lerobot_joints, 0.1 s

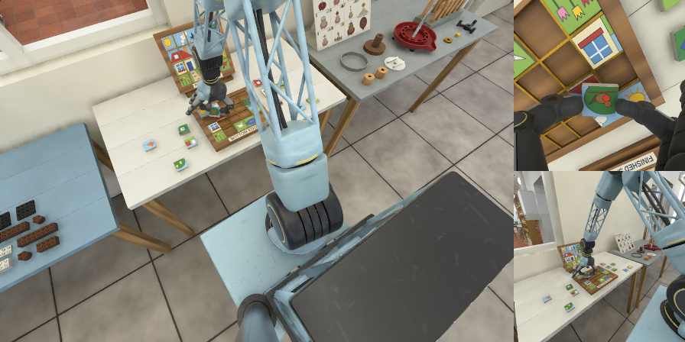R joints 11 34 5 115 -1 26 -57, 674 -57 53, 9 3 -100, 62 78 8, 39, tips 0 -33 158, 30 113 166, 0 30 160, -30 112 166. Torso joints 471. Camera -7 168 803, 38 -25 -89, -55 -84 0
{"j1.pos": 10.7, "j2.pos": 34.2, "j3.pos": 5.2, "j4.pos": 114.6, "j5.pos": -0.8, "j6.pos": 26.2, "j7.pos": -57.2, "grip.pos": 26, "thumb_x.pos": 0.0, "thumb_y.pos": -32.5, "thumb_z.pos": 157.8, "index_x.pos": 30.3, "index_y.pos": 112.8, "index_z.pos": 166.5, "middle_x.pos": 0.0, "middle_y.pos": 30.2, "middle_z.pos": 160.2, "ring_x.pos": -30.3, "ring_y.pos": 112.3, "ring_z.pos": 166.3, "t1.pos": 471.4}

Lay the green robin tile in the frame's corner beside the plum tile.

{"j1.pos": 19.2, "j2.pos": 35.8, "j3.pos": 9.8, "j4.pos": 112.0, "j5.pos": -3.8, "j6.pos": 27.3, "j7.pos": -70.2, "grip.pos": 16, "thumb_x.pos": 0.0, "thumb_y.pos": -30.7, "thumb_z.pos": 157.0, "index_x.pos": 30.3, "index_y.pos": 112.7, "index_z.pos": 166.6, "middle_x.pos": 0.0, "middle_y.pos": 28.0, "middle_z.pos": 159.2, "ring_x.pos": -30.3, "ring_y.pos": 112.5, "ring_z.pos": 166.2, "t1.pos": 471.9}
